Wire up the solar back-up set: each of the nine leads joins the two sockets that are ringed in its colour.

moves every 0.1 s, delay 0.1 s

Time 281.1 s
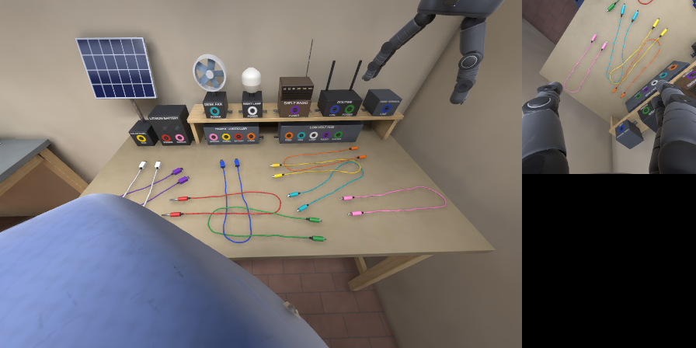C547 R590536357500600499435500576152t500408677i515590678m485590678e611439246 E549547

R498499500
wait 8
Rt500501500i500499500m500499500
R498498500t500509500i500491500m500491500
R498496500t500512500i500488500m500488500
Rt500511500i500489500m500489500
Rt500509499i500490499m500490499
Rt500507500i500489500m500489500
Rt500506500i500489500m500489500
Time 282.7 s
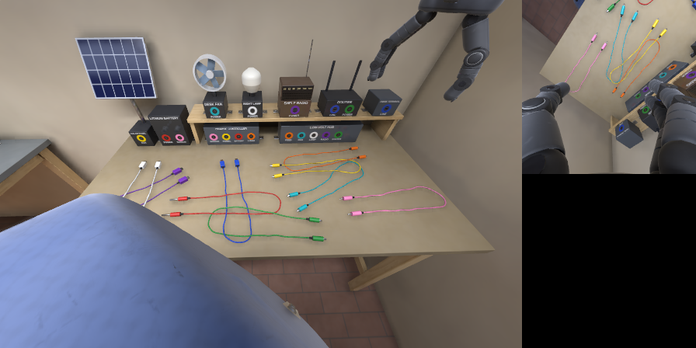C547 R590535357500600499435500576132t500422677i515576679m485576679e611439246 E549547

Rt500506500i500489500m500489500
Rt500507500i500489500m500489500
Rt500507500i500489500m500489500
R497498500t500508500i500489500m500489500
Rt500508500i500489500m500489500
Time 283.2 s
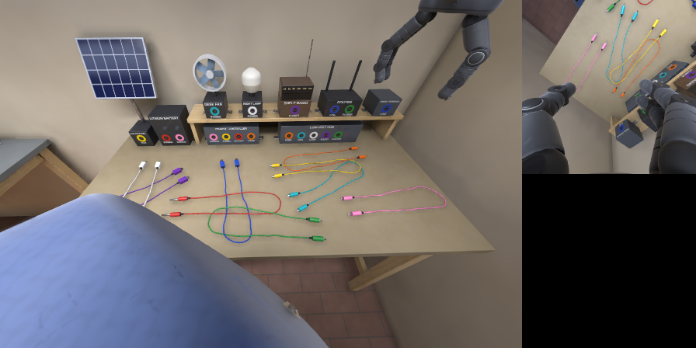C547 R590535357500600499435500576105t500432677i515559678m485559678e611439246 E549547

Rt500509500i500488497m500488497
Rt500509500i500488492m500488492
Rt500509499i500488486m500488486
Rt500509500i500488485m500488485
R498497500t500511494i500489489m500489489
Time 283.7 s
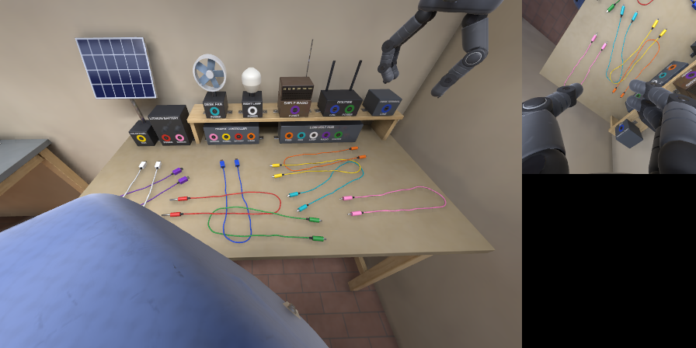C547 R590535357500600499435500576077t500443677i515542673m485542673e610439246 E549547

R498492500t500512489i500491495m500491495e500494502
R498486500t500512485i500498498m500498498e500487502
R498481500t500512487i500497500m500497500e501483503
R498479500t500510492i500498500m500498500e500482502
R498474501t500508496e498480501
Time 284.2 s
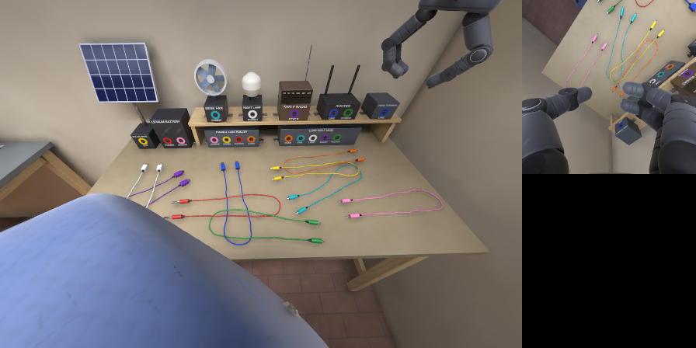C547 R590535357500600499435500576046t500461664i515530660m485530660e610437246 E549547

R498476500t500498503e499481502
R498479500t500501502i500493498m500493498e500481502
R499480500t500502500i500499500m500499500e501481502
R498478500e501481502
R498480500i500503501m500503501e501482502
